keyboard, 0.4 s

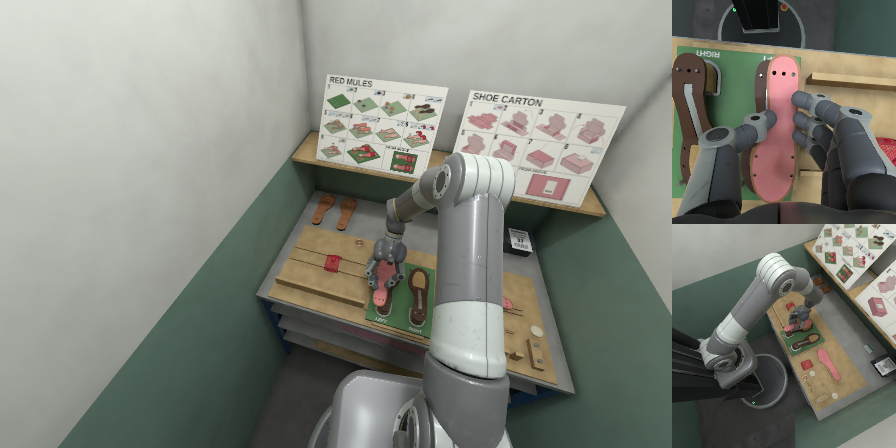R 168 819 474, -15 90 -42, -96 -3 28, 21, tips 0 -22 174, 30 18 176, 0 22 178, -30 24 177. Base. Camera 1710, 0 73 68, 100 0 0

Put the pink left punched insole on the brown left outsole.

> d17 f12 s5 x15
